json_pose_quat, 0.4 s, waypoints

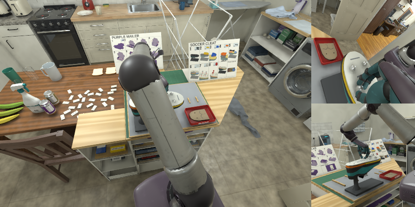R 522 -67 229, 1 -1 -100, -89 -46 0, 10, tips 16 33 124, 24 58 125, 6 58 125, -10 43 56, -22 42 50. Base. Camera 17 130 769, 62 -21 -76, -31 -95 0
{"arm": {"position": [0.522, -0.067, 0.229], "rotation": [0.001, 0.853, -0.521, 0.004], "gripper": 0.010, "thumb": [0.016, 0.033, 0.124], "index": [0.024, 0.058, 0.125], "middle": [0.006, 0.058, 0.125], "ring": [-0.010, 0.043, 0.056], "little": [-0.022, 0.042, 0.050]}, "base": [0.000, 0.000, 0.000]}

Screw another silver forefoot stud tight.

{"arm": {"position": [0.522, -0.066, 0.230], "rotation": [0.001, 0.827, -0.562, 0.000], "gripper": 0.000, "thumb": [0.017, 0.037, 0.123], "index": [0.023, 0.055, 0.125], "middle": [0.006, 0.057, 0.125], "ring": [-0.011, 0.042, 0.056], "little": [-0.021, 0.041, 0.052]}, "base": [0.000, 0.000, 0.001]}
